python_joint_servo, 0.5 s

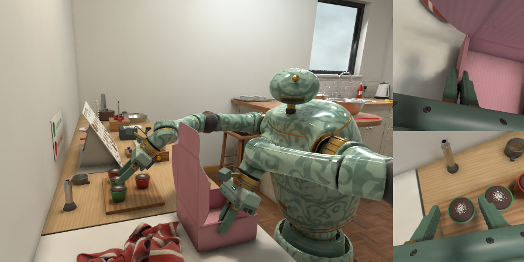R joints 117 -7 -92 45 -144 78 38, 803 32 98, 70 -1 -71, -1 -100 1, 67. L joints 140 70 -114 132 -135 91 46, 538 304 58, 46 7 -89, 15 -99 0, 6. Torso joints 115. Base. Camera 736 854 448, -22 -95 -23, -98 21 3
right.servo_j([2.038, -0.123, -1.614, 0.783, -2.512, 1.359, 0.662])
right.gripper.move(0.067)
left.servo_j([2.437, 1.213, -1.995, 2.305, -2.352, 1.587, 0.809])
left.gripper.move(0.006)
torso.move(0.115)
base.move(0.000, 0.000, 0.000)

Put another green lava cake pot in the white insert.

right.servo_j([2.002, -0.145, -1.613, 0.726, -2.515, 1.314, 0.658])
left.servo_j([2.437, 1.212, -1.995, 2.304, -2.351, 1.587, 0.808])
